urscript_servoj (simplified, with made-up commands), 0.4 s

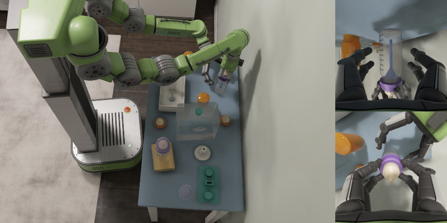R joints -13 37 17 58 125 141 78, 659 -75 147, 0 0 -100, 50 87 0, 38, tips 21 -25 146, 18 29 147, -18 25 147, -18 -25 146. L joints -5 6 34 43 84 -73 -155, 645 -50 71, 34 -83 -45, 93 38 0, 85, tips 19 51 146, 18 -50 147, -18 -50 147, -18 50 147. Torso joints 757. Base. Camera 286 -808 1407, 6 41 -91, 99 -12 1
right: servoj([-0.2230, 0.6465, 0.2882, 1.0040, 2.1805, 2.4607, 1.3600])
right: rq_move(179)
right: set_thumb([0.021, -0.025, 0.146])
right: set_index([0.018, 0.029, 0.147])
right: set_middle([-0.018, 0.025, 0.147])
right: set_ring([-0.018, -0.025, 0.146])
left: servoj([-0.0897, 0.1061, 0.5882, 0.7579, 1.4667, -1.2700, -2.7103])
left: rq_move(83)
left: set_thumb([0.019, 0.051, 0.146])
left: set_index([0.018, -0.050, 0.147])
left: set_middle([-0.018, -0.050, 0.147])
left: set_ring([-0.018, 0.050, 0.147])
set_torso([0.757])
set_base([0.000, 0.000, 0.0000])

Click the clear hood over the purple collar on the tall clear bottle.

right: servoj([-0.2231, 0.6091, 0.3619, 0.9453, 2.2102, 2.4284, 0.6830])
right: rq_move(209)
right: set_thumb([0.018, 0.008, 0.130])
right: set_index([0.018, -0.020, 0.120])
right: set_middle([-0.018, -0.021, 0.120])
right: set_ring([-0.018, 0.021, 0.119])
left: servoj([-0.0184, 0.0145, 0.6398, 0.8260, 1.5010, -1.3697, -2.6759])
left: set_thumb([0.019, 0.050, 0.146])
left: set_index([0.018, -0.051, 0.146])
set_base([0.000, 0.000, 0.0001])
